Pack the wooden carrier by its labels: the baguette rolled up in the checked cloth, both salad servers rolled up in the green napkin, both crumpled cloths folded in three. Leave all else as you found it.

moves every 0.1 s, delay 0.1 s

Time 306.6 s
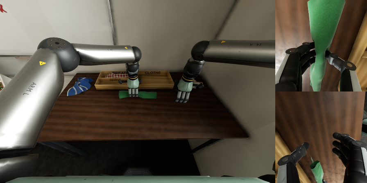C546 R570616350499600500484500401060t500460645i523538646m500538647r477537647e615522294 L495626367500600501499499600017t500517643i523483646m500482646r477482646e442532318 E500546

B502503500
B503504500
B504505500
B505506501
B506507501
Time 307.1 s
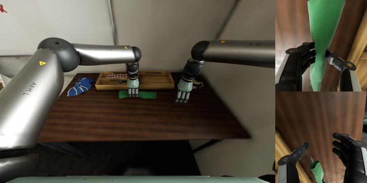C546 R570616350499600500484500401060t500460645i523538646m500538647r477537647e615522294 L495626367500600501499499600017t500517643i523483646m500482646r477482646e442532318 E500546

B506507500
B506507500
B506507500
B507508500
B507508500
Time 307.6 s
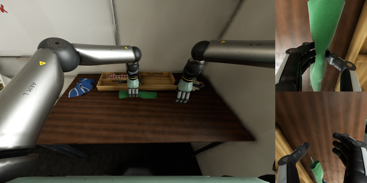C546 R570616350499600500484500401060t500460645i523538646m500538647r477537647e615522294 L495626367500600501499499600017t500517643i523483646m500482646r477482646e442532318 E500546

B506507501
B505507501
B505506500
B505505500
B503504500
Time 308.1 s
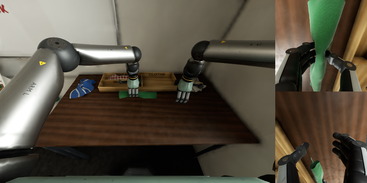C546 R570616350500600500484500401060t500460645i523538646m500538647r477537647e615522294 L495626367500600501499499600017t500517643i523483646m500482646r477482646e442532318 E500546

B502503500
B502502500
hold
B501501500
B501502500
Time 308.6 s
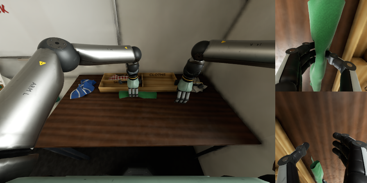C546 R570616350499600500484500401060t500460645i523538646m500538647r477537647e615522294 L495626367500600501499499600017t500517643i523483646m500482646r477482646e442532318 E500546

B502503500
B503504500
B504505501
B505506501
B506507500
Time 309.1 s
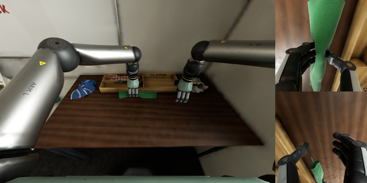C546 R570616350499600500484500401060t500460645i523538646m500538647r477537647e615522294 L495626367500600501499499600017t500517643i523483646m500482646r477482646e442532318 E500546

B507508500
B507508500
B506508501
B506508501
B506508500
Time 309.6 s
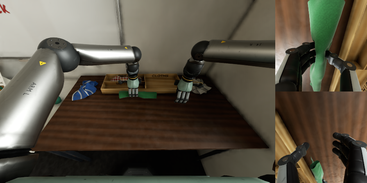C546 R570616350499600500484500401060t500460645i523538646m500538647r477537647e615522294 L495626367500600501499499600017t500517643i523483646m500482646r477482646e442532318 E500546

B506507500
B506506500
B505506500
B504505500
B504504501
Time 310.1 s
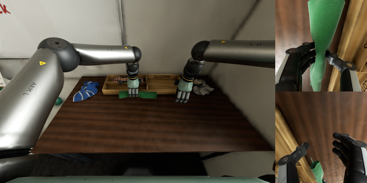C546 R570616350499600500484500401060t500460645i523538646m500538647r477537647e615522294 L495626367500600500499500600017t500517643i523483646m500482646r477482646e442531318 E500546

B503503501
hold
B500501500
B501501500
B502502500
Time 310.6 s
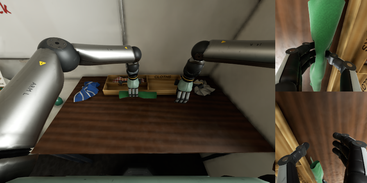C546 R570616350499600500484500401060t500460645i523538646m500538647r477537647e615522294 L495626367500600501499499600017t500517643i523483646m500482646r477482646e442531318 E500546

B503503500
B503505500
B504506500
B505506500
B506506500
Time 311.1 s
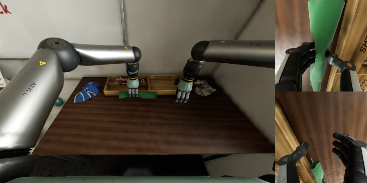C546 R570616350500600500484500401060t500460645i523538646m500538647r477537647e615522294 L495626367500600501499499600017t500517643i523483646m500482646r477482646e442532318 E500546

B506507500
B507508500
B507508501
B506508501
B506508501
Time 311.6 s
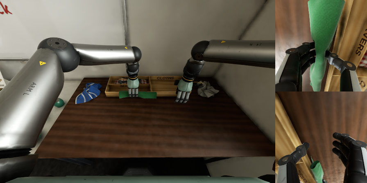C546 R570616350499600500484500401060t500460645i523538646m500538647r477537647e615522294 L495626367500600501499499600017t500517643i523483646m500482646r477482646e442532318 E500546

B506507500
B506507500
B505506500
B504505500
B503504500
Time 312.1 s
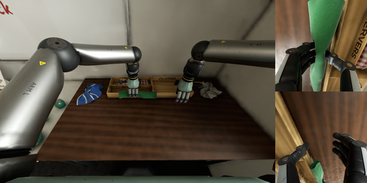C546 R570616350500600500484500401060t500460645i523538646m500538647r477537647e615522294 L495626367500600501499499600017t500517643i523483646m500482646r477482646e442531318 E500546

B502503500
hold
hold
B501501500
B502502500
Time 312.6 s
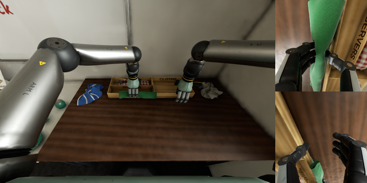C546 R570616350499600500484500401060t500460645i523538646m500538647r477537647e615522294 L495626367500600501499499600017t500517643i523483646m500482646r477482646e442532318 E500546

B503503500
B504505501
B505506501
B505506500
B506507500
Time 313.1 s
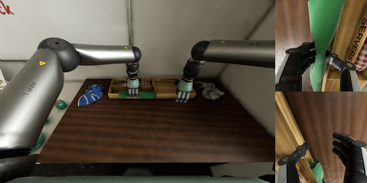C546 R570616350500600500484500401060t500460645i523538646m500538647r477537647e615522294 L495626367500600501499499600017t500517643i523483646m500482646r477482646e442532318 E500546

B506508500
B506508500
B507508501
B507508501
B506507500
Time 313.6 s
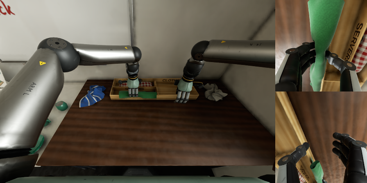C546 R570616350499600500484500401060t500460645i523538646m500538647r477537647e615522294 L495626367500600501499499600017t500517643i523483646m500482646r477482646e442532318 E500546

B506507500
B506507500
B505506500
B504504501
B503504501
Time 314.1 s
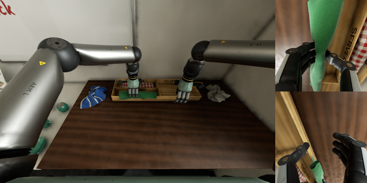C546 R570616350500600500484500401060t500460645i523538646m500538647r477537647e615522294 L495626367500600501499499600017t500517643i523483646m500482646r477482646e442531318 E500546

hold
B501502500
hold
B502502500
B504504500
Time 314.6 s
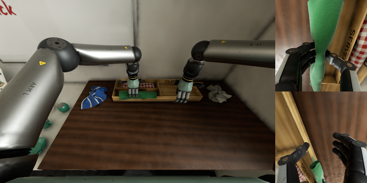C546 R570616350499600500484500401060t500460645i523538646m500538647r477537647e615522294 L495625367500600501499499600017t500517643i523483646m500482646r477482646e442531318 E500546

B505506500
B505506500
B504505500
hold
hold
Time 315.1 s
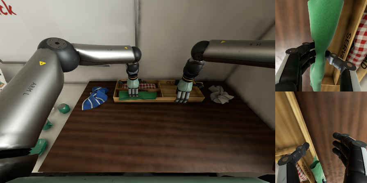C546 R570616349500600500484500401060t500460645i523538646m500538647r477537647e615522294 L495626367500600500499500600017t500517643i523483646m500482646r477482646e442532318 E500546

hold
hold
hold
hold
hold
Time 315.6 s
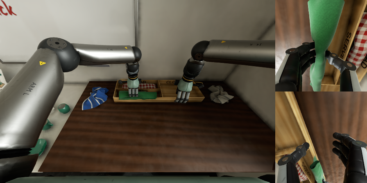C546 R570616350499600500484500401060t500460645i523538646m500538647r477537647e615522294 L495626367500600501499499600017t500517643i523483646m500482646r477482646e442532318 E500546

hold
hold
L500503501
L501508505501500500500
L502510507502501500500
L501509507
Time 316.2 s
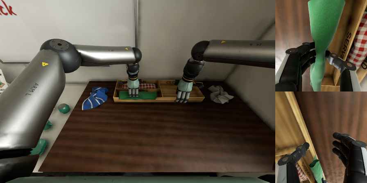C546 R570616350499600500484500401060t500460645i523538646m500538647r477537647e615522294 L495627369500600501499499600017t500517643i523483646m500482646r477482646e443533319 E500546

L501508507502500499500
L501508508
L500507510
L500506511
L501506511
